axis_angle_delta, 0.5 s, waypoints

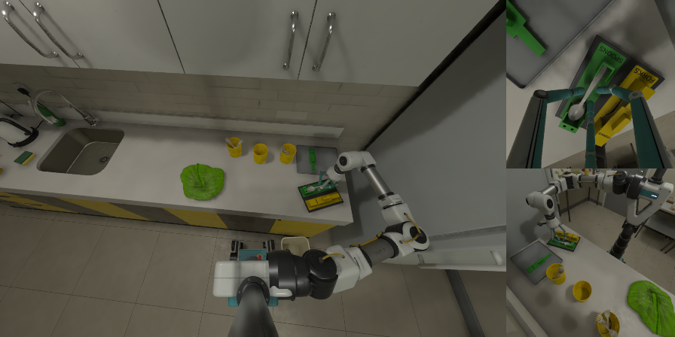R 465 -425 42, -4 12 -99, -96 -26 1, 26, tips 0 -19 199, 17 9 200, -17 10 199. Base. Camera 62 -12 1005, 48 0 -88, 0 -100 -1

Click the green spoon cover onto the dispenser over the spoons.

position: 0.0 0.0 -0.9; rotation: -0.37 -0.92 -0.12 0.4; gripper: 2.6; thumb: 0.0 0.0 0.0; index: 0.0 0.0 -0.1; middle: -0.1 0.1 0.1
base: 0.0 0.0 0.0
